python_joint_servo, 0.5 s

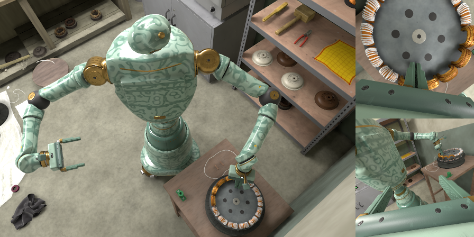R joints 24 72 -25 86 -71 122 -131, 350 -345 320, -22 96 -18, 97 20 -13, 110. L joints 61 61 -75 96 87 -72 -141, 499 348 120, 27 -8 -96, -30 -96 0, 3. Torso joints 403. Base. Camera 809 109 1380, -48 -1 -88, 6 100 -5
right.servo_j([0.424, 1.250, -0.428, 1.498, -1.231, 2.134, -2.282])
right.gripper.move(0.110)
left.servo_j([1.061, 1.065, -1.310, 1.668, 1.523, -1.260, -2.457])
left.gripper.move(0.003)
torso.move(0.403)
base.move(0.000, 0.000, 0.000)

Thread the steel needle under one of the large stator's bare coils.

right.servo_j([0.424, 1.250, -0.428, 1.499, -1.230, 2.133, -2.281])
left.servo_j([1.107, 0.941, -1.298, 1.498, 1.562, -1.302, -2.511])
left.gripper.move(0.000)
